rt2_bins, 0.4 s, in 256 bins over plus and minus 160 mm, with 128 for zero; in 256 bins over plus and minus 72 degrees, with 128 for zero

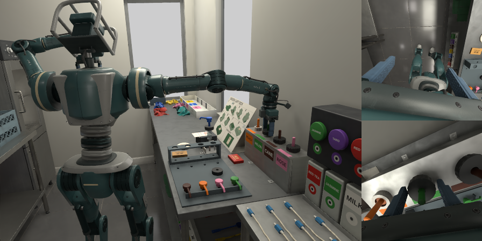R 181 -803 191, 0 0 -100, -99 -11 0, 64. L 322 144 487, 0 0 -100, 0 -100 0, 110. Base. Camera -968 -473 595, 96 9 -28, 8 -100 -5

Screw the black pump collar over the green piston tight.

0 128 128 128 128 128 210 107 128 128 128 128 128 128 0 128 128 128
